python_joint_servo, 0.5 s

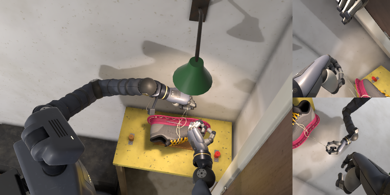R joints 115 59 -110 112 -10 7 26, 595 -104 491, 93 34 -12, -35 94 0, 7, tips 17 31 106, 18 63 108, 7 44 74, -10 40 66, -21 39 60. L joints 59 27 -43 105 44 -64 13, 629 39 377, 43 -21 -88, -66 59 -47, 0, tips 17 -42 107, 19 -51 108, 7 -44 66, -10 -40 59, -21 -39 53. Torso joints 769. Base. Camera 119 -448 1487, 28 47 -83, 87 -50 1
right.servo_j([2.007, 1.026, -1.917, 1.963, -0.170, 0.119, 0.454])
right.gripper.move(0.007)
right.move_thumb(0.017, 0.031, 0.106)
right.move_index(0.018, 0.063, 0.108)
right.move_middle(0.007, 0.044, 0.074)
right.move_ring(-0.010, 0.040, 0.066)
right.move_little(-0.021, 0.039, 0.060)
left.servo_j([1.034, 0.477, -0.744, 1.827, 0.763, -1.110, 0.235])
left.gripper.move(0.000)
left.move_thumb(0.017, -0.042, 0.107)
left.move_index(0.019, -0.051, 0.108)
left.move_middle(0.007, -0.044, 0.066)
left.move_ring(-0.010, -0.040, 0.059)
left.move_little(-0.021, -0.039, 0.053)
torso.move(0.769)
base.move(0.000, 0.000, 0.000)

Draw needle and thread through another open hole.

right.move_index(0.017, 0.063, 0.108)
left.servo_j([1.039, 0.431, -0.646, 1.835, 0.728, -0.943, 0.260])
left.move_thumb(0.019, -0.055, 0.099)
left.move_index(0.022, -0.038, 0.099)
left.move_middle(0.007, -0.045, 0.063)
left.move_ring(-0.010, -0.042, 0.056)
left.move_little(-0.021, -0.040, 0.052)
